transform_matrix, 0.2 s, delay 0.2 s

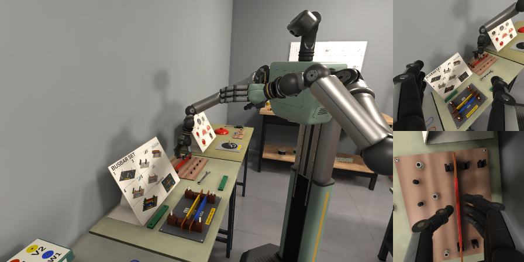R 497 -499 917, 27 14 -95, 72 -69 10, 18, tips 0 -19 145, 23 17 146, 0 17 147, -23 17 147. L 434 46 1381, 37 -85 -37, -88 -21 -42, 126, tips 0 76 145, 23 -74 147, 0 -74 147, -23 -74 147. Base. Camera 906 837 1548, -34 -89 -31, -93 36 1
right matrix: 0.640 0.721 0.268 0.497 0.714 -0.686 0.139 -0.499 0.284 0.102 -0.953 0.917; gripper: 0.018; thumb: 0.000 -0.019 0.145; index: 0.023 0.017 0.146; middle: 0.000 0.017 0.147; ring: -0.023 0.017 0.147
left matrix: -0.278 -0.885 0.374 0.434 -0.487 -0.206 -0.849 0.046 0.828 -0.418 -0.373 1.381; gripper: 0.126; thumb: 0.000 0.076 0.145; index: 0.023 -0.074 0.147; middle: 0.000 -0.074 0.147; ring: -0.023 -0.074 0.147
base: 0.000 0.000 0.000

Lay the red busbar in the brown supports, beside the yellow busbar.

right matrix: 0.640 0.720 0.269 0.499 0.714 -0.686 0.137 -0.499 0.283 0.104 -0.953 0.883
left matrix: -0.279 -0.885 0.374 0.434 -0.485 -0.206 -0.850 0.046 0.829 -0.418 -0.372 1.381
